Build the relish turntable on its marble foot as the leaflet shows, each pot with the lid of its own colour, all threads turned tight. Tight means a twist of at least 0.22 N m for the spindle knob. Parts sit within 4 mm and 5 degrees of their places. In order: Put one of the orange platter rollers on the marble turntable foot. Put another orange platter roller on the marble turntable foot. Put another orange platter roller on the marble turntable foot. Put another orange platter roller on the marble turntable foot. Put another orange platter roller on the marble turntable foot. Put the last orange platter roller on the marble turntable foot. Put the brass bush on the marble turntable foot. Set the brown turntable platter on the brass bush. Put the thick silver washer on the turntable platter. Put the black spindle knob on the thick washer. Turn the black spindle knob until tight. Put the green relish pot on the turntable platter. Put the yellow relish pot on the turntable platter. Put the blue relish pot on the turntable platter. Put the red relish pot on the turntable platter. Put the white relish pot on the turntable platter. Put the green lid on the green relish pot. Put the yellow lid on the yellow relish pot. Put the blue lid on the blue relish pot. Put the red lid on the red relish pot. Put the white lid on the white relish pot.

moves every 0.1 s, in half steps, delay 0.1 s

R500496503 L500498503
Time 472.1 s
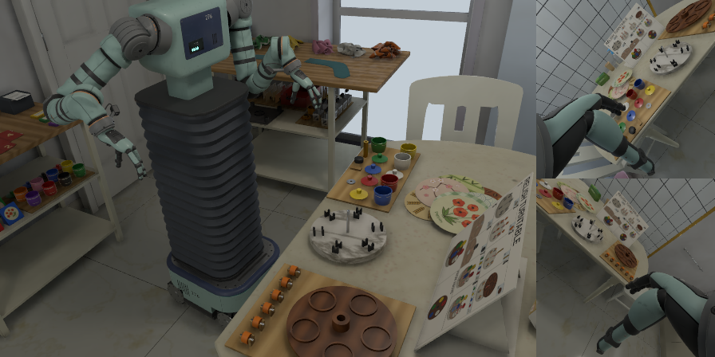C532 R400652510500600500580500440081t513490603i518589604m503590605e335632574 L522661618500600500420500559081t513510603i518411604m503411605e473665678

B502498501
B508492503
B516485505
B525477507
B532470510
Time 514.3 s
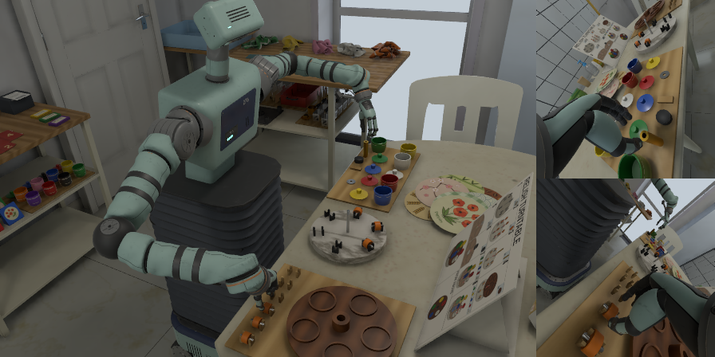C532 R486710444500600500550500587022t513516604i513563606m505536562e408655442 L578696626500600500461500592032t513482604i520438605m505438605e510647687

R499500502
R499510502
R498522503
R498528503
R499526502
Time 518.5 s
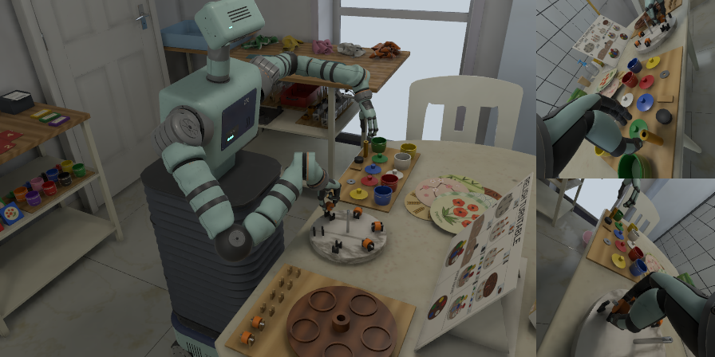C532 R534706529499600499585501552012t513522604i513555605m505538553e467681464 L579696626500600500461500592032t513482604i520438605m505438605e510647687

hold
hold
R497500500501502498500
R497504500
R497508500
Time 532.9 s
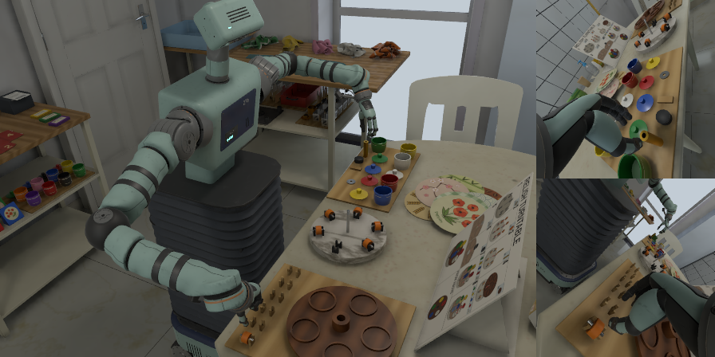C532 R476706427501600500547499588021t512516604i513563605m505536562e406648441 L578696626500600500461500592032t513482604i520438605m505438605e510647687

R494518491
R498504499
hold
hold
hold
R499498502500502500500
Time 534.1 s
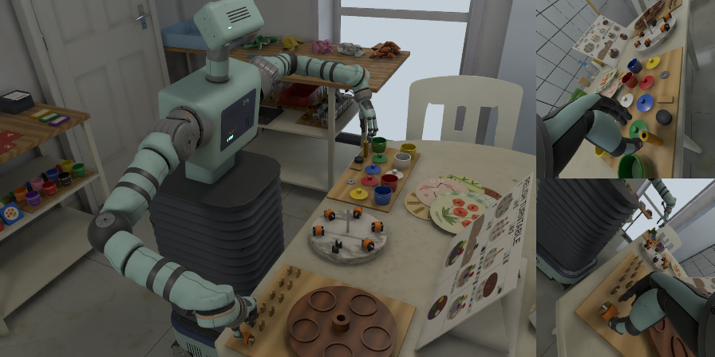C532 R474710423500600500551500586021t512516604i513563605m505536562e407650441 L578696626500600500461500592032t513482604i520438605m505438605e510647687

R498510503
R498522503
R499528502
R499526502
R497516500
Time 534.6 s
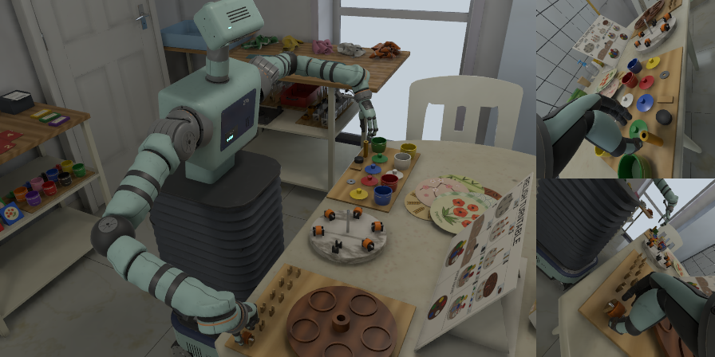C532 R474715424500600500551500586021t512516604i513563605m505536562e407653442 L578696626500600500461500592032t513482604i520438605m505438605e510647687

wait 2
R499496502
Rt500502500i500497500
Rt500504500i500495500
Rt500504500i500495500
Rt500504500i500494500
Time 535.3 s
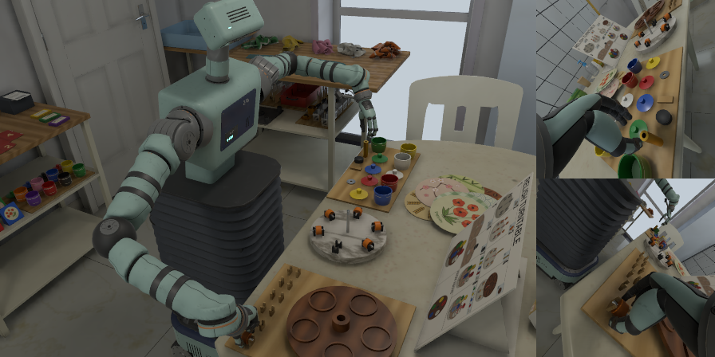C532 R474717424500600500551500586018t513518604i513560605m505536562e408655442 L578696626500600500461500592032t513482604i520438605m505438605e510647687

Rt500503500i500494500
Rt500503500i500494500
Ri500496499
Rt501507499i502493498m500500498
R499494502t501511497i502490496m500500497
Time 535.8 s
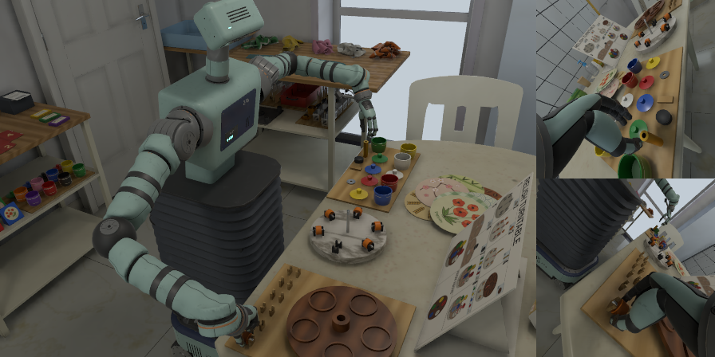C532 R474717424500600500551500586013t513520605i512556606m506536562e408655442 L578696626500600500461500592032t513482604i520438605m505438605e510647687

R499478502
R500460503t501512497i501489497m500500497
R511452516500510500500m500500497
R525450531500522500500
R536462546500530500500m500500497
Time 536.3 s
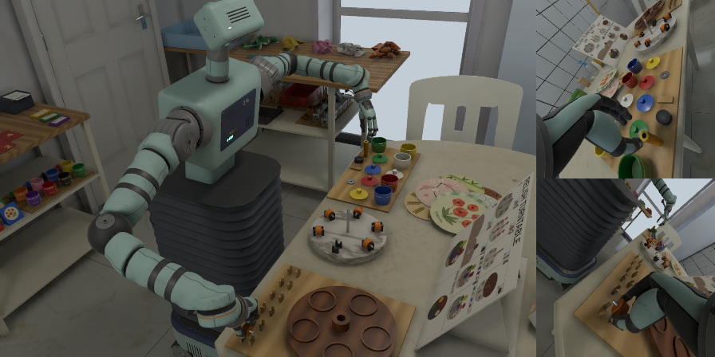C532 R474711424500600500552500586012t513521604i513555605m506536558e406650441 L578696626500600500461500592032t513482604i520438605m505438605e510647687

R544474555501534498500
R547484557501536498500
R549492558501538498500m500500498
R551494560501538498500
R549494558500536500500
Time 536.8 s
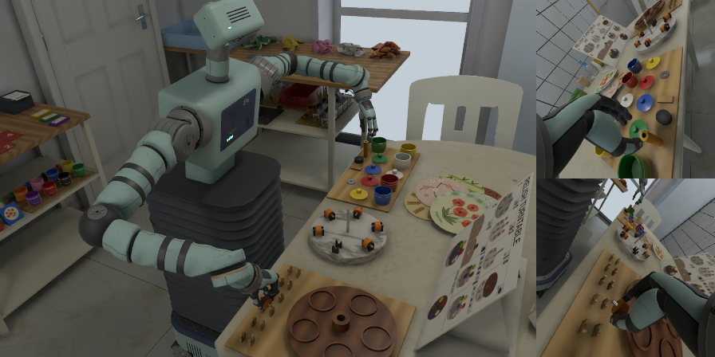C532 R487704439499600500577501563012t513521604i513555605m506536555e403646442 L578696626500600500461500592032t513482604i520438605m505438605e511647687

R549494558500536500500m500501499
R549494561500536497500
R549494561500536497500
R551494560501536498500
R549494558501536498500
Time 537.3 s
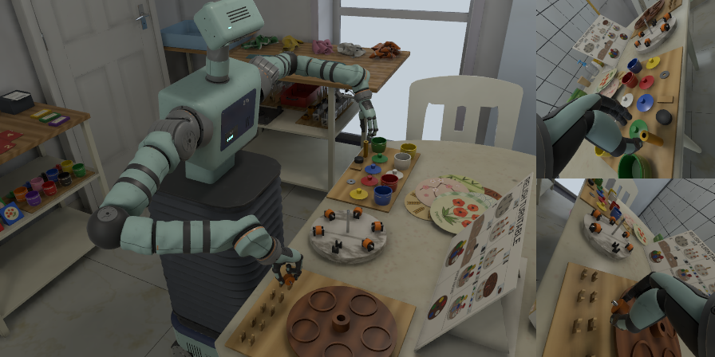C532 R501703455499600499594501533012t513521604i513555605m506537553e409646439 L578696626500600500461500592032t513482604i520438605m505438605e511647687

R549494558501536498500
R549494561501536498500e563568509
R551492560501536498500e573570516
R549492558500538500500
R547494557500538500500
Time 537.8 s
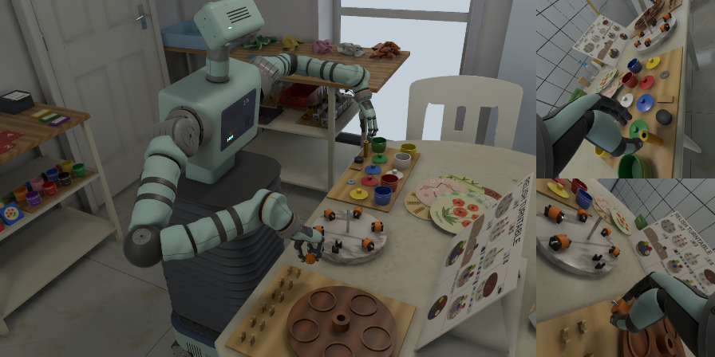C532 R516702472499600500600501500012t513521604i513555605m506537553e425662441 L578696626500600500461500592032t513482604i520438605m505438605e510647687

R549494558501536498500
R548496560500536500500
R546502556498536499500
R542510551498534499500
R527518537500526500500
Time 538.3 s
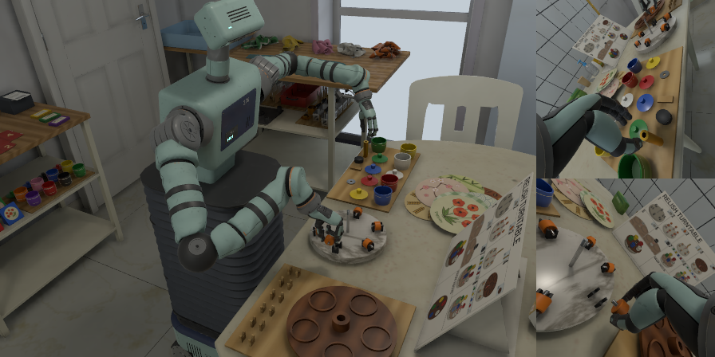C532 R530702488500600500594500465012t513521604i513555605m506537553e451675450 L579696626500600500461500592032t513482604i520438605m505438605e510647687

R513522519501518498500
R502512507501510498500
R497502500
hold
hold
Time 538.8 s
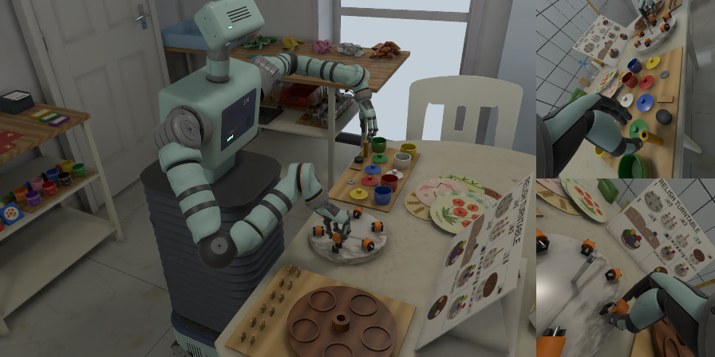C532 R534706493500600500587500452012t513521604i513555605m506537553e458680457 L578696626500600500461500592032t513482604i520438605m505438605e510647687

hold
hold
R497498498
hold
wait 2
R497500498
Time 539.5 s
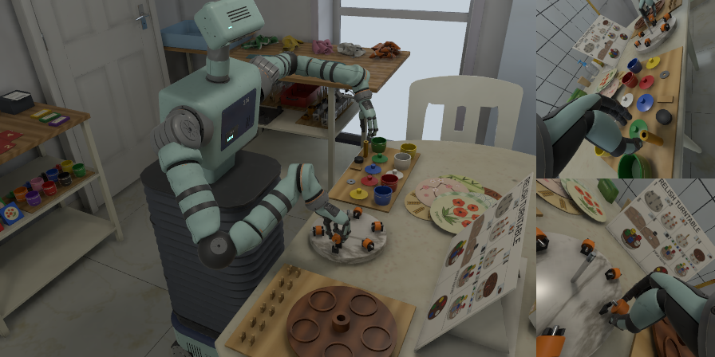C532 R534707493500600500588500452012t513521604i513555605m506537553e458680457 L578696626500600500461500592032t513482604i520438605m505438605e510647687

R496504495
R496510495
R497512498
R497506500
hold
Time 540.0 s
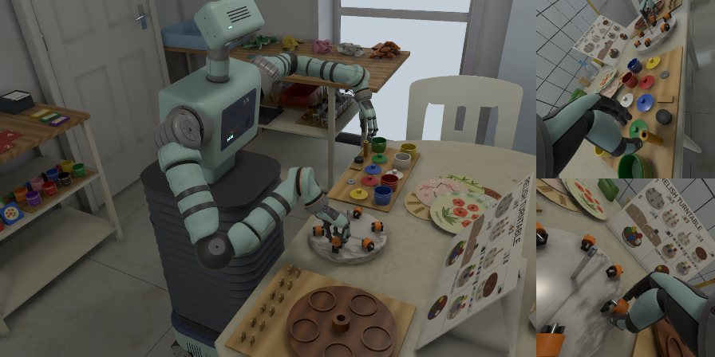C532 R534709492500600500588500452012t513522604i513555605m506537553e457681457 L578696626500600500461500592032t513482604i520438605m505438605e510647687

hold
hold
R498488499
R498482499
R498486499
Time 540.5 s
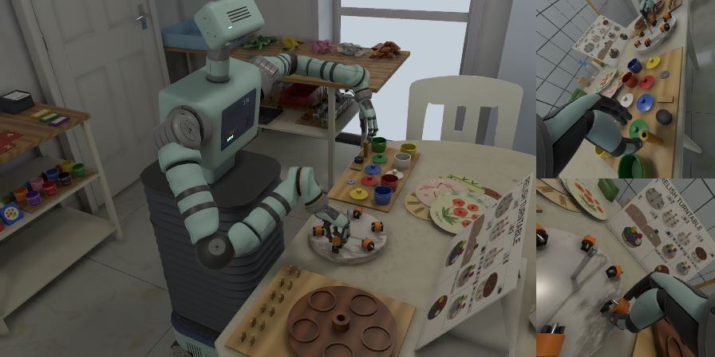C532 R534708492500600500588500452011t513522604i513554605m506537553e457681457 L579696626500600500461500592032t513482604i520438605m505438605e510647687

hold
R497496500
hold
hold
R498498499505498496500t499511497m500501500
R497498498513498492500
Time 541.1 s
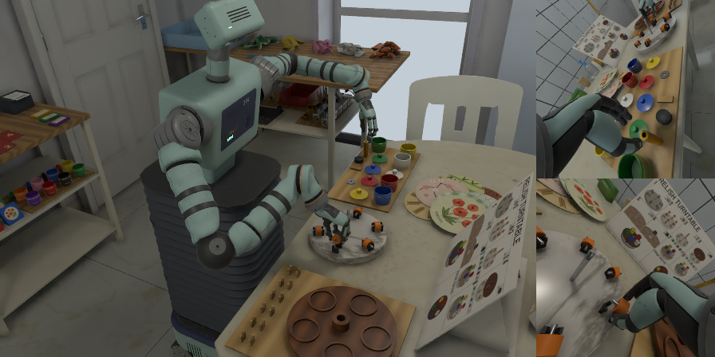C532 R534707492500600501588500452011t513522604i513554605m506537553e457680457 L579696626500600500461500592032t513482604i520438605m505438605e510647687

R495498496521498488500
R495498496525498486500
R497498498522498487500
R497498498516498489500
R496496499508498496500
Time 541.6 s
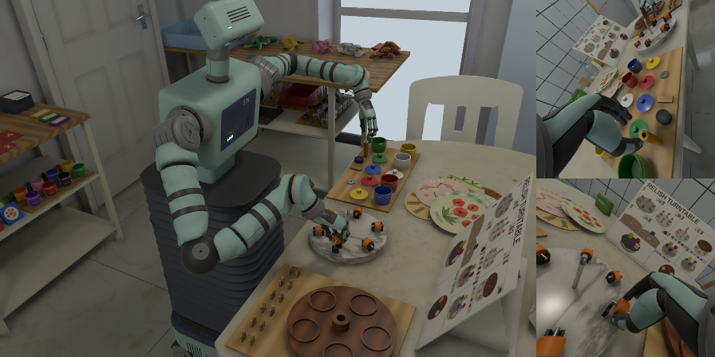C532 R534707493511597520589500454012t511522604i513555605m506538553e448681454 L578696626500600500461500592032t513482604i520438605m505438605e510647687

R497496500
R498498499501500498500
R498498499t502511498
hold
hold
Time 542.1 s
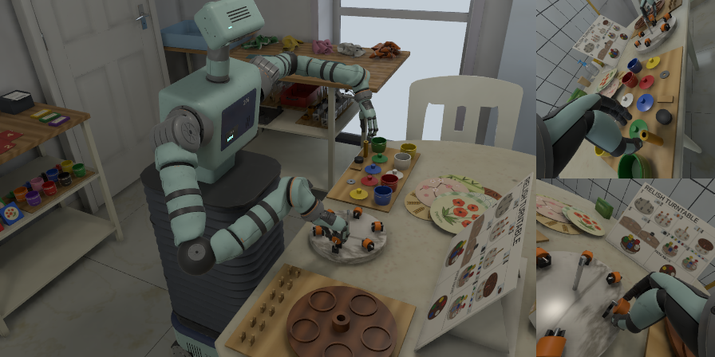C532 R534707493512597522589499454012t512522604i513555605m506538553e446681453 L579696626500600500461500592032t513482604i520438605m505438605e510647687

R497500500
R497504500497500500500
R498508499
R498512499
hold
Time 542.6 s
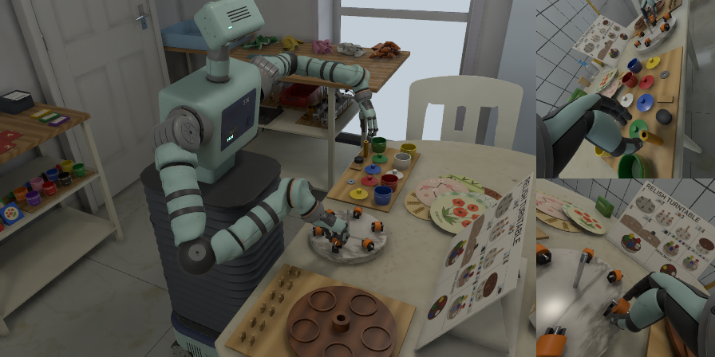C532 R534709492512597521589499454012t512522604i513555605m506538553e446681454 L579696626500600500461500592032t513482604i520438605m505438605e510647687

R497500500
hold
hold
R497506498501498498500
R497516498501496498500
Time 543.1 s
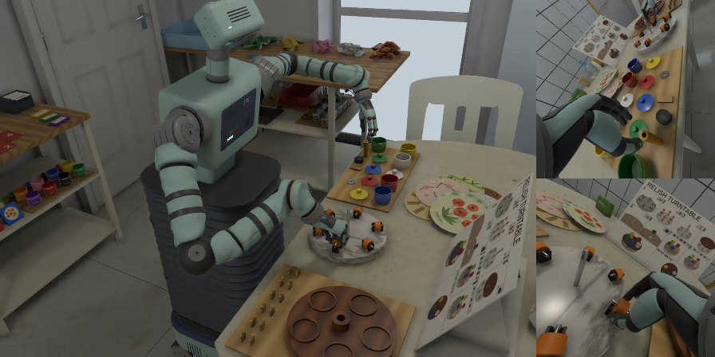C532 R534710493512597521589499454012t512522604i513555605m506538553e446682454 L578696626500600500461500592032t513482604i520438605m505438605e510647687

R498516499
R497510500
R497504500
hold
hold
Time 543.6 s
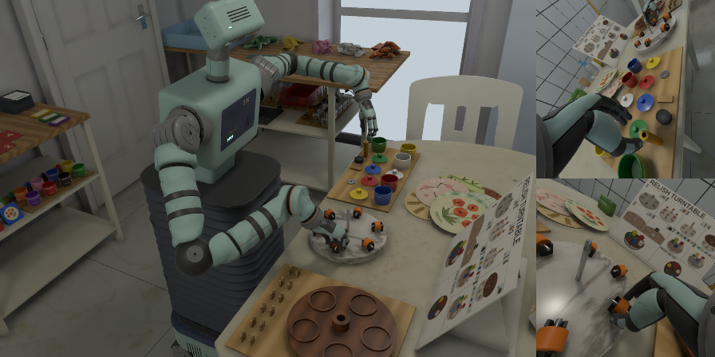C532 R534714492512597521590499456011t513522604i513555605m506538553e444683455 L579696626500600500461500592032t513482604i520438605m505438605e510647687

Rt500508498i501492498 L497504500
R498498499500498500500t500503499i500497499 L496512499
R498498499500496500500t500499500i500501500 L496518499
R497496500500496500500t500499500i500501500 L498518499
R497486500t500498500i500502500 L498510499
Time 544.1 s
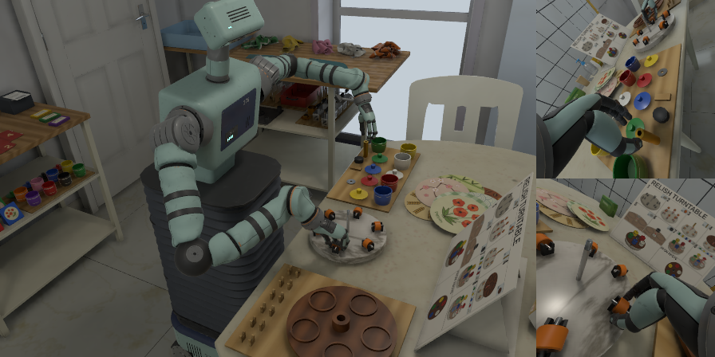C532 R534714492511597522590499457014t513521604i512556605m506538553e444682454 L578700626500600500461500592032t513482604i520438605m505438605e510649687

R497472498t500498500i500502500
R498452493500498500500t500495500i500506500m500499501
R497440483499494502500m500499504
R496446462496484502500m500500505
R493460438493476502500m500500505
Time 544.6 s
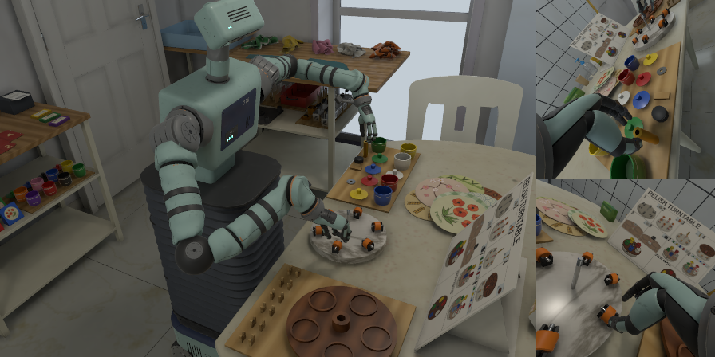C532 R534703490510597521592499461021t513517604i512562606m506537555e446678451 L578701626500600500461500592032t513482604i520438605m505438605e510650687

R491474424493472502500m499500505
R492484420493472502500
R492490420492472501500m500499503
R490492418490472500500i500499500m500500501
R490494418490472500500m500500501
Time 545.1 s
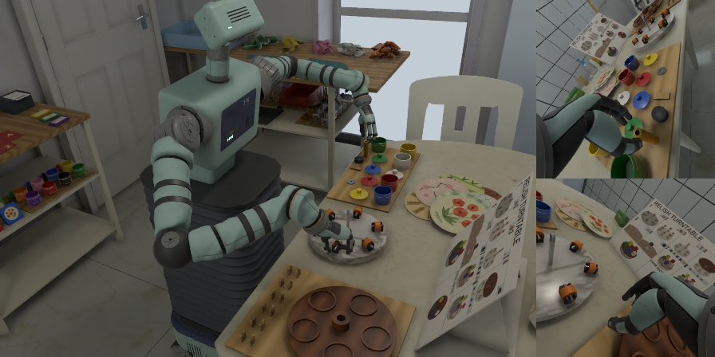C532 R532698469503599516599499487022t513516604i512563606m505536562e438664441 L578701626500600500461500592032t513482604i520438605m505438605e510650687

R492494420492472501500
R492494420491472498500
R490494418491470498500
R490496418490470500500
R489496420490472500500
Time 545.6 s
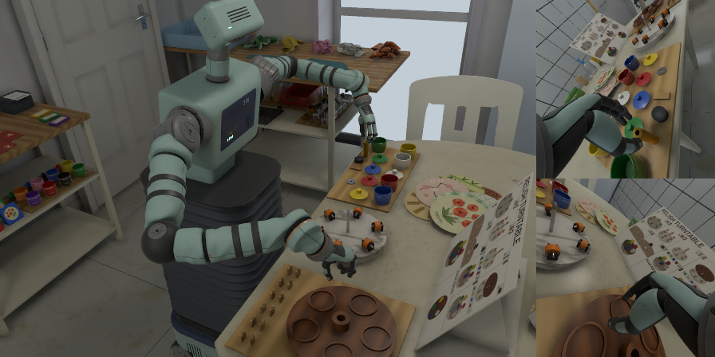C532 R530697446500600508599499515021t513516604i512563606m505537562e434656438 L578701626500600500461500592032t513482604i520438605m505438605e510650687

R490502423491472498500
R492510430490474497500
R494520451492480497500
R496522472494484498500
R497514488
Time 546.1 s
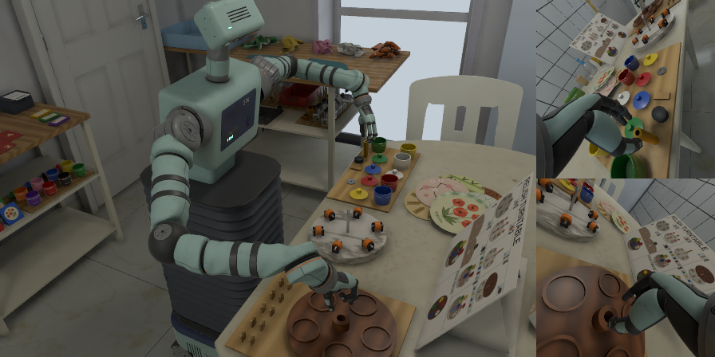C532 R528701428500600501593499537021t513516604i512563606m505537562e437657439 L578701626500600500461500592032t513482604i520438605m505438605e510650687

hold
hold
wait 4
R499496502 L499496502
hold
hold
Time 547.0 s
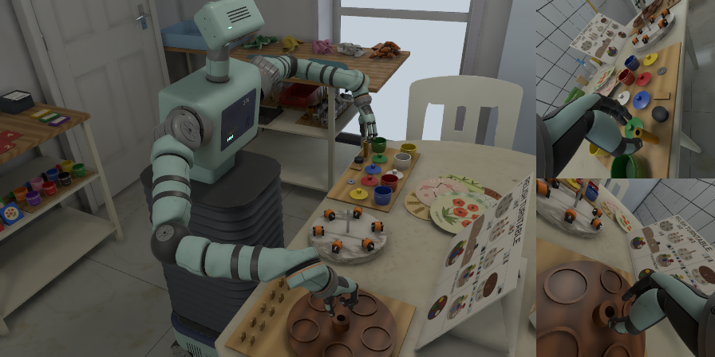C532 R528702427500600500592500539021t513516604i512563606m505537562e438658439 L578701626500600500461500592032t513482604i520438605m505438605e510650687

hold
L497510500
L497524500
L497528500
L499524502
L499512502
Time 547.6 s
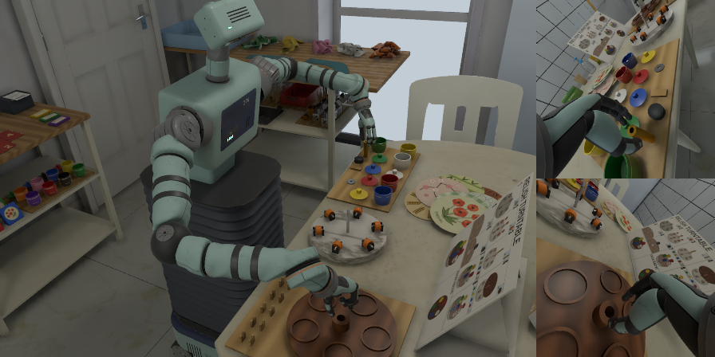C532 R528702427500600500592500539021t513516604i512563606m505537562e438658439 L578705626500600500461500592032t513482604i520438605m505438605e510652686

L497502500
hold
hold
Lt500498500i500502500m500503500
Lt500496500i500504500m500505500
Lm500505500
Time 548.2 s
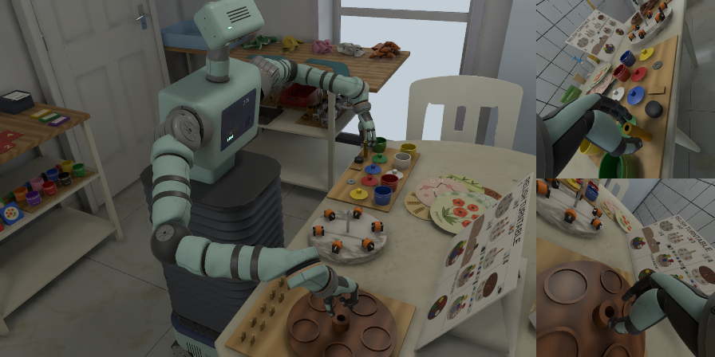C532 R528702427500600500592500539021t513516604i512563606m505537562e438658439 L578707626500600500461500592030t513482604i520439605m505440605e510654686

Lt500496500i500504500m500505500
Li500504500m500505500
Lt500497500i500504500m500505500
Lt500497500i500504500m500505500
Lt500497500i500504500m500505500
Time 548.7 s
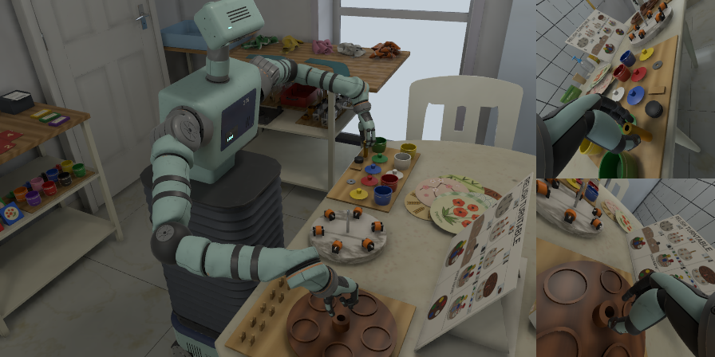C532 R528702427500600500592500539021t513516604i512563606m505537562e438658439 L578707626500600500461500592018t513477604i520446605m505448605e510654686

Lt500497500i500504500m500506500
Lt500501500i500504500m500501499
Li500504500
Li500505500m500499499
Lt500498500i500500499m500502500
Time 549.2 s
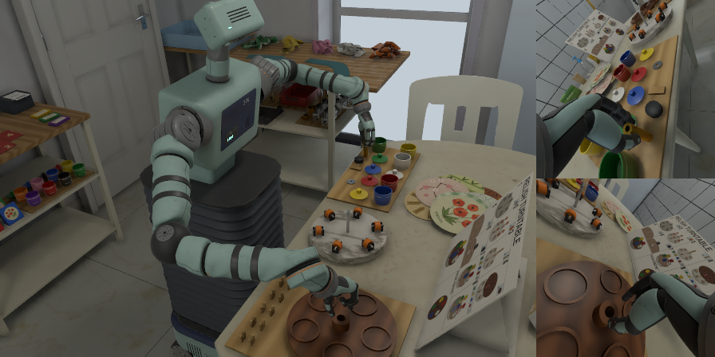C532 R528702427500600500592500539021t513516604i512563606m505537562e438658439 L578707626500600500461500592014t513477604i520451605m506450605e510654686

Lt500493499i499501499m500504499
L497494500i499501499
L497478500t500495499
L498456499t500494498i500503499
L496438495t500493498m499504498
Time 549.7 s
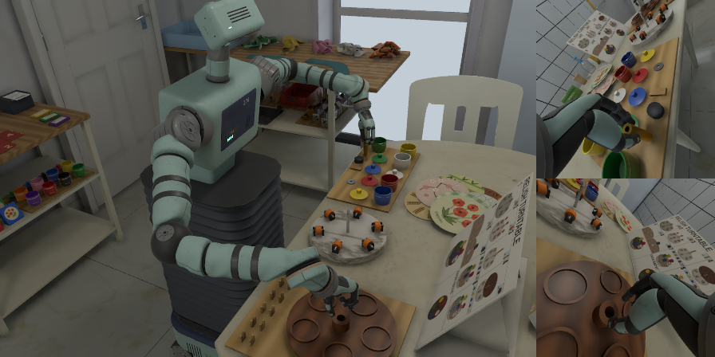C532 R528702427500600500592500539021t513516604i512563606m505537562e438658439 L578706626500600500461500592012t513475604i520451605m506451605e510652686

L492430484500504500500
L484436454500508500500t500492498i499504499m499505498
L477450423500512500500t500491498
L473466408500516500500m500506498
L471476401500518500500t500490497i499505498
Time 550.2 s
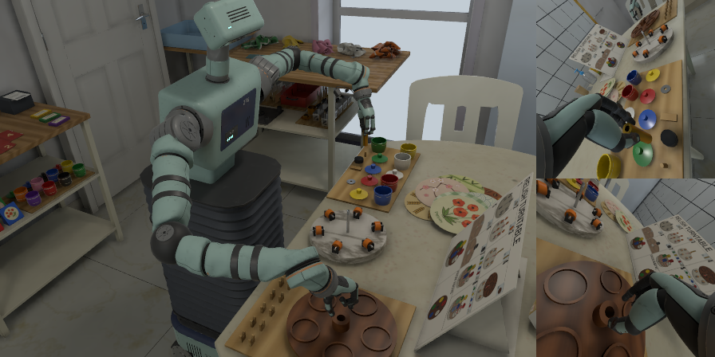C532 R528702427500600500592500539021t513516604i512563606m505537562e438658439 L575689614500600501468499595011t513475604i520452605m505451605e515642686

Re503498500 L469480397498516499500e568472468
Re503498500 L467482399497516500500e571478461
L467484399497516500500e574496450
Re505506504 L467484399497516500500e573528445
L469482397498518499500e575554436
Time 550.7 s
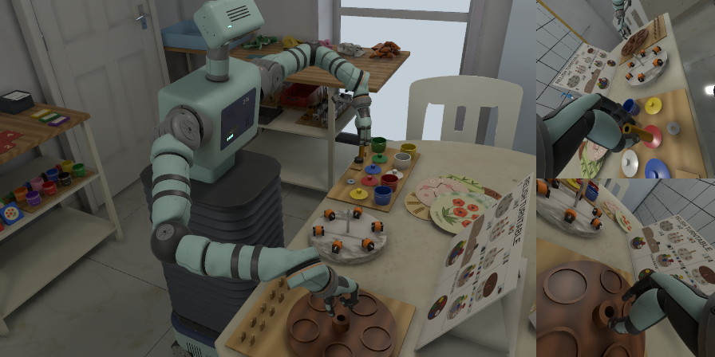C532 R528702427500600500592500539021t513516604i512563606m505537562e438657439 L566685586500600501483499598010t513475604i520452605m505451606e533635677

L469484397498518499500i499503499m500507497e574564423
L470482396497516500500
L469482397497516500500
L466482398500516500500
L467484399500516500500
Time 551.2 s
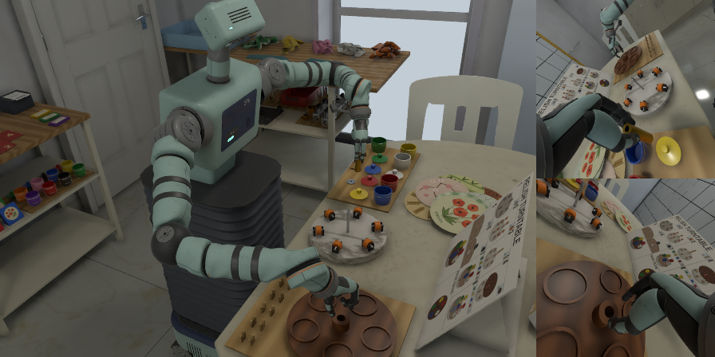C532 R528702427500600500592500539021t513516604i512563606m505537562e438658439 L558682557500600501499499600011t513475604i520452605m506451606e552649655

L467484399497516500500
L469484400497516500500
L469484400498516499500e523516385
L469484400498516499500e513514385
L470490403497516500500
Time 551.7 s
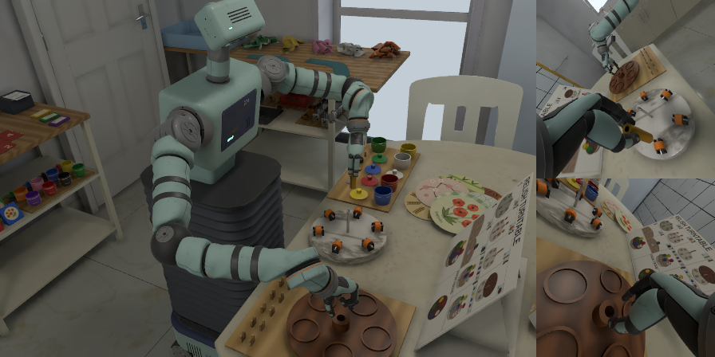C532 R528702427500600500592500539021t513516604i512563606m505537562e438658439 L550678529500600501514499599011t513475604i520452605m506451606e563654624

L472498413497514500500
L479512440497512500500
L489522467497508500500
L498516489
hold
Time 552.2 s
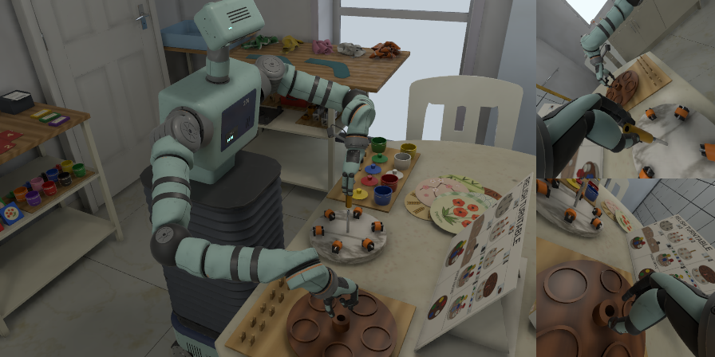C532 R528703427500600500592500539021t513516604i512563606m505537562e438658439 L544681512500600500525500597011t513475604i520452605m506451606e563656603

hold
L498496503
hold
L497500500
L498504499
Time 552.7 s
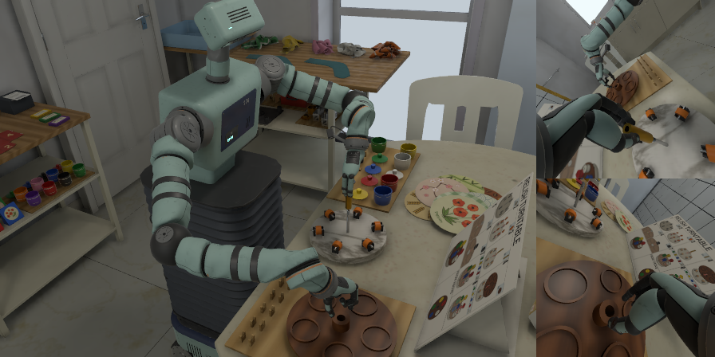C532 R528702427500600500592500539021t513516604i512563606m505537562e438658439 L544681511500600500525500597011t513475604i520452605m506451606e562657603

L499508502
L498512503
Li500502499m499508496
hold
L499496502
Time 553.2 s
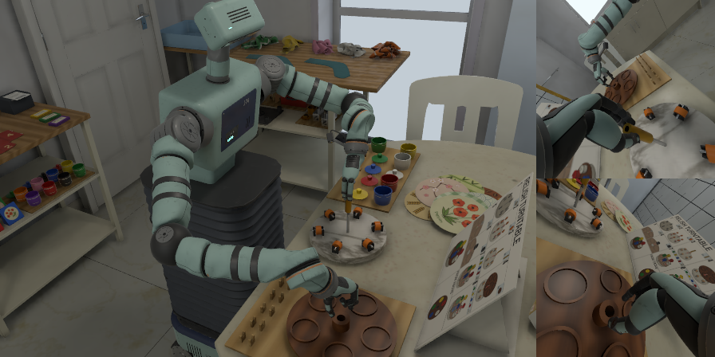C532 R528702427500600500592500539021t513516604i512563606m505537562e438658439 L544684511500600500525500597011t513475604i520452605m505451605e562659603

hold
L499498502
L500510503
L500524503
L498536503
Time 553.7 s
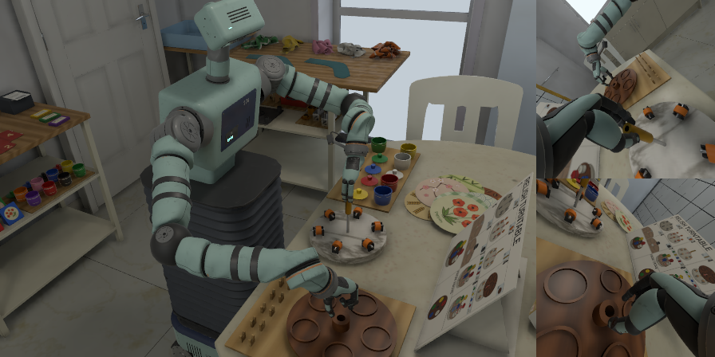C532 R528702427500600500592500539021t513516604i512563606m505537562e438658439 L544685511500600500525500597010t513474604i520452605m505451605e561660603

L498546503
L500548503
L499544502
L498536503
L498528503
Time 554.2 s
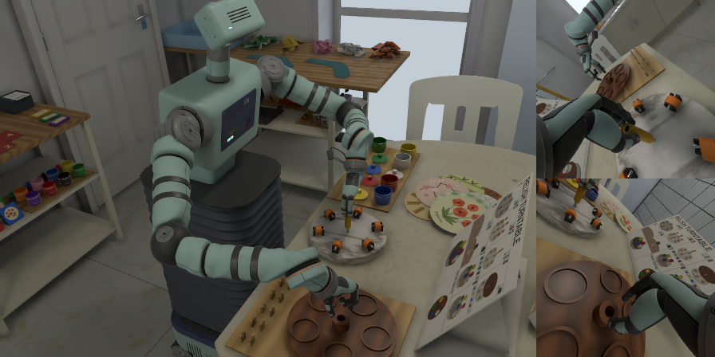C532 R528702427500600500592500539021t513516604i512563606m505537562e438658439 L544699511500600500525500597010t513475604i520452604m505452605e558667605

L499516502e490518497
L499506502
hold
L499498502
hold
hold
